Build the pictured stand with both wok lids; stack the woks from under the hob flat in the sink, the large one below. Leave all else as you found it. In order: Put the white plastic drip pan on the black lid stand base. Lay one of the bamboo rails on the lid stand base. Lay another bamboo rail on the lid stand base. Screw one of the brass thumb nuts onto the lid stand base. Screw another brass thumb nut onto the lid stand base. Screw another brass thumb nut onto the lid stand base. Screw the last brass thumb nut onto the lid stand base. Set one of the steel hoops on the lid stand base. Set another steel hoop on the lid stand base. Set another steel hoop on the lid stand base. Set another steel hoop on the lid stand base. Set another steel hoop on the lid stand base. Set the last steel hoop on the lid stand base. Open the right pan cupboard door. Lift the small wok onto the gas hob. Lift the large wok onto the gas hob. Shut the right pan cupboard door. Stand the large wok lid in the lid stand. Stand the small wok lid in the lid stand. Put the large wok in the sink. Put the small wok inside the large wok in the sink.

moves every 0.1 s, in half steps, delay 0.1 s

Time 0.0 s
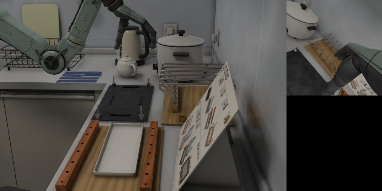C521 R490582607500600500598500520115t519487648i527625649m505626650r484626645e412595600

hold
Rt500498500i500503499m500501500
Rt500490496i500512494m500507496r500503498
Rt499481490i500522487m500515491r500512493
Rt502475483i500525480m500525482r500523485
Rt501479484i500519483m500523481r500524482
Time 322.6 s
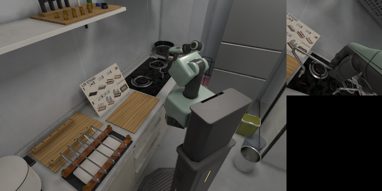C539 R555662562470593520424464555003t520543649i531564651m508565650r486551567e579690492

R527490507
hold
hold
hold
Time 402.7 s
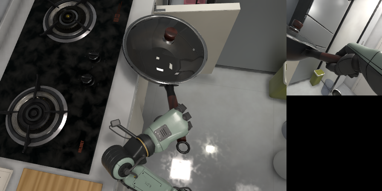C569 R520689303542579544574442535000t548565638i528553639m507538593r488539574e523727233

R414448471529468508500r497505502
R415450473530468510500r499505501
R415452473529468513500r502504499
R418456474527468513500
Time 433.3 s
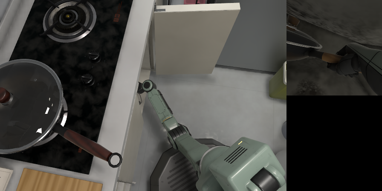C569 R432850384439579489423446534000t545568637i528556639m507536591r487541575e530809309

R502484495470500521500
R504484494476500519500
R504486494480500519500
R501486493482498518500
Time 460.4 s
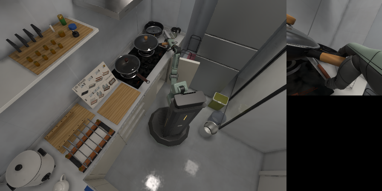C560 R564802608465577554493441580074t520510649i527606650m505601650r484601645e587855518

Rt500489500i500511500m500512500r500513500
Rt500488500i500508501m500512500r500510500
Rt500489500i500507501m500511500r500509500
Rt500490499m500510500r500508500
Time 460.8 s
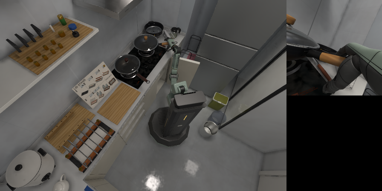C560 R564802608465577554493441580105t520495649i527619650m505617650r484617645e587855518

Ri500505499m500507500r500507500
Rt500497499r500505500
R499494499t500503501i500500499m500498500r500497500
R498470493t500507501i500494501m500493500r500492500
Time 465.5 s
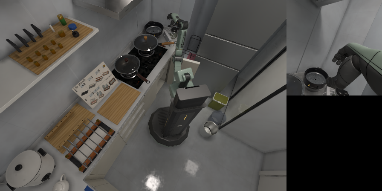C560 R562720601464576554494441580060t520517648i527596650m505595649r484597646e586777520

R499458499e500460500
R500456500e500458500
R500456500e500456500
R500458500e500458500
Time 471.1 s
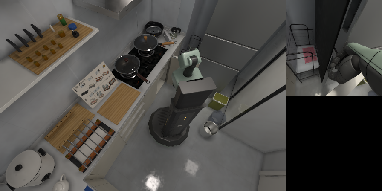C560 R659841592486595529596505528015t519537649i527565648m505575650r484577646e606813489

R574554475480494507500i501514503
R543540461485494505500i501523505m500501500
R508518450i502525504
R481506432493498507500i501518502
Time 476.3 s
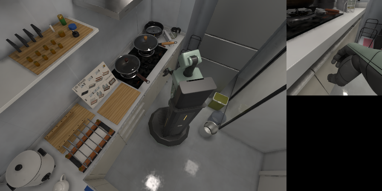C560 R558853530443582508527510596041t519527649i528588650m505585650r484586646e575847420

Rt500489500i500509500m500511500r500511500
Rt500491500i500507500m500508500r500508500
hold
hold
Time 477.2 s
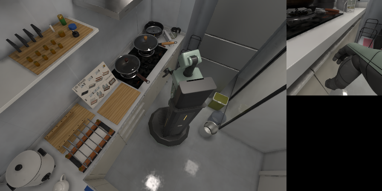C560 R558853530443582507527510596076t519508650i528605651m505602651r484592643e575847421

Ri502512499m502517499r503473446
Ri501507499
Rr500500489
Rt500499500r500500496
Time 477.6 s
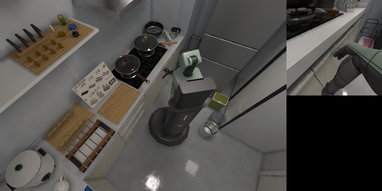C560 R558853530443582507527510596115t520488648i530624650m508625650r486548583e575847421

hold
hold
hold
R517474499501506499500t500502501i500495501m500498500
R534446501504510496500t500505501i500491501m500494500
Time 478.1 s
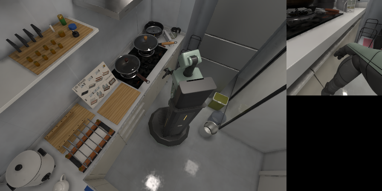C560 R558853530443582507527510596115t520487648i531625649m508626650r486548579e575847421

R540424507505512494500t500509501i500489501m500491500
R537414512507512493500t500511501i500489500m500490500
R528406523507510493500t500509501i500490500m500489500
R516404530508506491500t500506500i500490500m500489500
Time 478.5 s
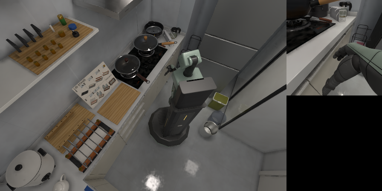C560 R566838531448584516536505593101t520495649i531613650m508617650r486548579e577847428

R499408540508500491500t500504499i500490500m500489500
R484414550508496491500t499503498i500496500m500489500
R470420559507492490500t499506499i500496500m500495500
R461426564507490490500t500508500m501496500
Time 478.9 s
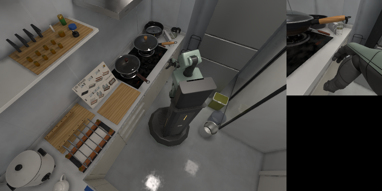C560 R567818540453586522538497593080t520503649i531601650m508603650r486548579e579842449

R456430566507488490500t500501500i500500499m501499500
R452432565504488490500t501508500i500495499m500494499r500501499
R451432566504488490500t500501500i500499500m500499500r500501500
R449434568504488490500t500504500r500500501
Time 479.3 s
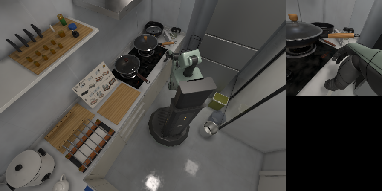C560 R558802555459589521529491595071t520509649i531599649m508598650r486548579e576832472

R448436566504488490500t500502500
R446436565504488490500m500501500
R446438565502488489500
R445442566501488487500
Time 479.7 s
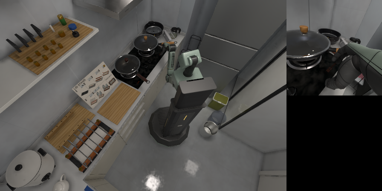C560 R546788569464591519519487597067t520513649i531599650m508598650r486548580e569818490

R441446568498488487500
R438448568498488487500
R435448568499488486500
R435450568499488486500
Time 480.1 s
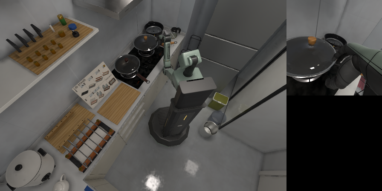C560 R533776584472595514508488599066t520513649i531599650m508599650r486548580e560801504

R434456564499488486500
R435460563499488486500
R438466557499488486500
R443472551498488487500
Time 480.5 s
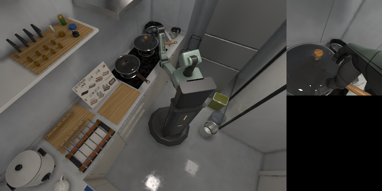C560 R519765598482598509497490599066t520513649i531599650m508599650r486548580e549781512

R444482544496488486500
R448492536496488486500
R448500531497486489500
R449510524495486487500
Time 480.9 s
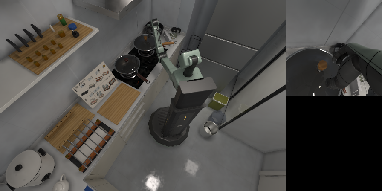C560 R507761607492600504486495599066t520513649i531599650m508599650r486548580e542762515

R460514515495490490500
R480510507498494496500
hold
hold
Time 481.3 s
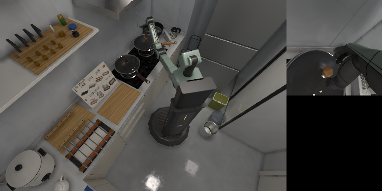C560 R499762610499600499478501598066t520513649i531599650m508599650r486548580e537750514

hold
hold
R497522503
R496542507501500499500
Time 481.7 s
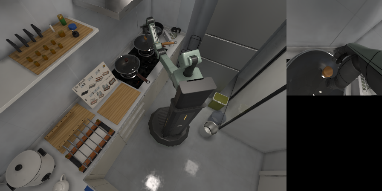C560 R499762610499600500478500598066t520513649i531599650m508599650r486548580e538751514

R496548507
R496542504
R497536500
R500528500
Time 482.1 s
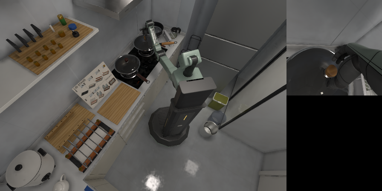C560 R498772611500600500478500598066t520513649i531599650m508599650r486548580e537757514

R500516500
hold
hold
hold
hold
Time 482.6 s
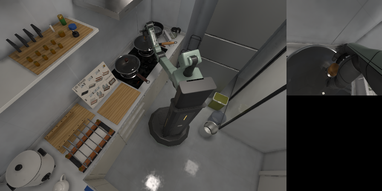C560 R498775611499600500478499598066t520513649i531599650m508599650r486548580e538760513

Rt500501500i500498500m500498500
Rt500505500i500495500m500495500
R501500499m500495500
Rt500504500i500495500m500495500
Rt500504500i500495500m500495500
Rt499504500i500495500m500495500
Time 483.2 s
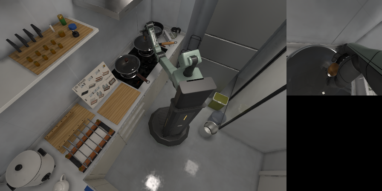C560 R498775611499600500478500598057t520518649i531594650m508594650r486548580e538761513

Rt499504500i500495500m500495500
Rt500504500i500495500m500495500
Rt500505500i500495500m500495500
Rt500505500i500495500m500495500
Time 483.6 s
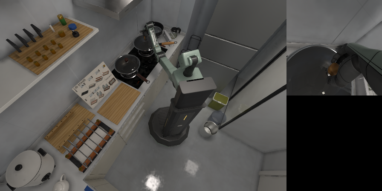C560 R498776611499600500478500598046t519522649i531587650m508587650r486548580e538761513

Rt500505500i500495500m500495500
Rt500505500i500495500m500495500
Rt500505500i500495500m500495500
Rt500505500i500495500m500494500
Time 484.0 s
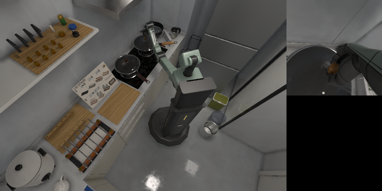C560 R498775611499600500478500598034t520528649i531581650m508581650r486548580e538761513

Rt500500499i500494500m500500499
Rt500508498i500497499m500496498r500500499
Rt502522494i499492497m499490496r500500497
Rt503534489i498487495m499485494r500500496
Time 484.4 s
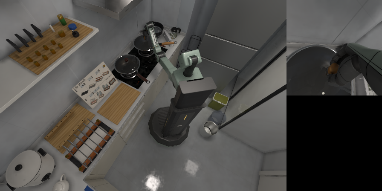C560 R498776611500600500478500598031t519528649i531577650m508579650r486548580e538761513

Rt503532490
Ri498486495m500485494r500500496
Rt503531490
Rm499484494r500500497
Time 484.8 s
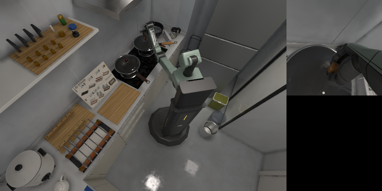C560 R498776611500600500478500598027t520531648i531577650m508579650r486548576e538761513

Rr500501497
hold
Rr500501497
R500496500t503532489i497486495r500501497
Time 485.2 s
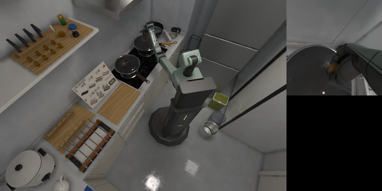C560 R498776611500600500478500598027t520531648i531576649m507578650r486549572e538761513

Rt503533489i497485495r500501497
R501494499r500501498
Rt504534488m500483493r500502499
Ri498484495
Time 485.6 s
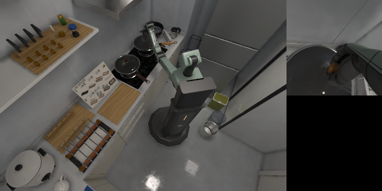C560 R498776611500600500478500598027t519532648i531577649m507579650r486550568e538761513

hold
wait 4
R500484497
R500472497
R501456499
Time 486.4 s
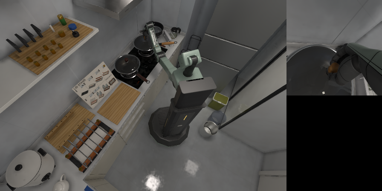C560 R498775611500600500478500598027t520532648i531577650m507579650r486552568e538760513

R501444499
R501432499
R500436497
R500458497
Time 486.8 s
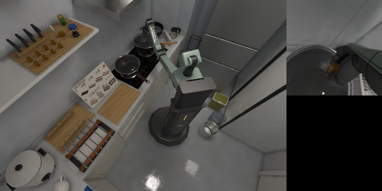C560 R498765611500600500478500598027t520532648i531577650m507579650r486552568e537751514

hold
hold
hold
R521486489502504489500
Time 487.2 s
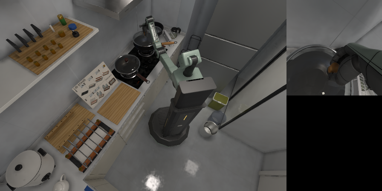C560 R498760611500600500478500598027t520532648i531577650m507579650r486552568e537747514

R540478477505508477500
R554472468508510470500
R562470464508510467500
R566470463508512464500t502534488i497483494
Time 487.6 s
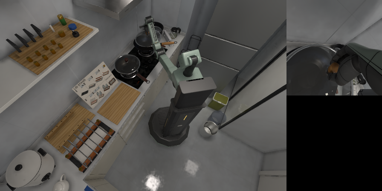C560 R506757608514599504482499598027t520532648i531577650m507579650r486552568e535752513

R568470464508512464500
R566470463505514464500
R568470464504514463500
R568472464500514462500
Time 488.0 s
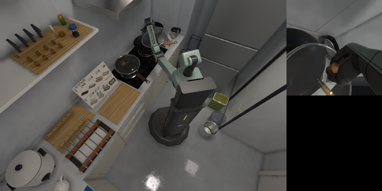C560 R522752600538592507491496599027t520532648i531577650m507579650r486552568e532759511

R569472466497514462500
R566474468495512463500
R566476468494512462500
R568478470491512462500
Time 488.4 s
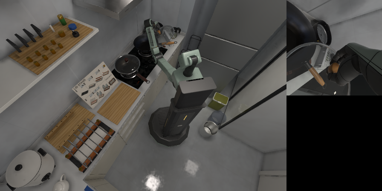C560 R537746593561579502499497600027t520532648i531577650m507579650r486552568e531763510

R567480471487512464500
R569482471484512464500
R571484473483512465500
R572486471480510466500
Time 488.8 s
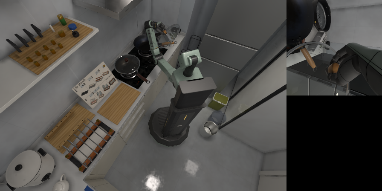C560 R553742587579560491508505600027t520532648i531577650m507579650r486552568e532766510

R575486471479510467500
R578490474476512470500
R581490473473512473500
R585496472471512476500
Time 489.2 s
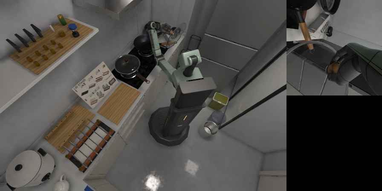C560 R570739580589539477518517597027t520532648i531577650m507579650r486552568e537770511

R586498473469512477500
R591500474469512480500t500533488m500482492
R594502474468514485500
R595504473467514486500
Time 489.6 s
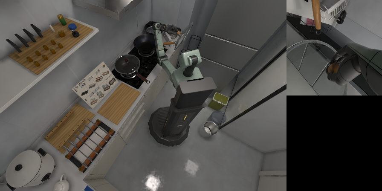C560 R589738574591517462530534589027t521532648i531577649m507579650r486552568e546775513

R593504471467514486500
R584504473470512489500
R568502478476510491500
R539500487486506495500
